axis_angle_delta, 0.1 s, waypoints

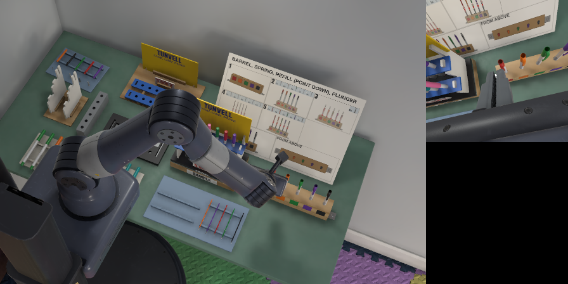R 320 -422 180, 64 3 -77, 4 -100 -1, 3. Base. Camera -488 -543 1689, 48 17 -86, 41 -91 4

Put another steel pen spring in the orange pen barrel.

position: 0.2 -0.6 -0.2; rotation: -0.44 -0.34 -0.83 0.5; gripper: 0.0
base: 0.1 0.0 0.0
